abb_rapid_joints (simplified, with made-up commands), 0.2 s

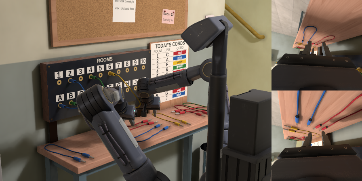R joints -21 21 -5 93 -64 69 90, 535 -280 76, 38 -57 -73, 80 60 -5, 34. L joints 1 25 42 98 -18 36 -20, 471 -71 96, 32 -63 -71, 89 46 0, 36. Torso joints 254. Base. Camera -701 1008 630, 70 -67 -24, -69 -72 0
T_ROB_R: MoveAbsJ [-21.1,21.3,-5.4,93.2,-63.7,69.4,90.1], v10, fine, tool0;
T_ROB_R: g_MoveTo 33.9;
T_ROB_L: MoveAbsJ [0.8,25.4,42.2,97.6,-18.4,36.0,-19.6], v10, fine, tool0;
T_ROB_L: g_MoveTo 36.0;
Set_torso [254.3];
Set_base [0.0,0.0,0.0];

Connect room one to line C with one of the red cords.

T_ROB_R: MoveAbsJ [-21.5,27.0,-7.1,87.0,-63.6,73.1,96.8], v150, fine, tool0;
Set_base [0.2,-0.1,0.0];
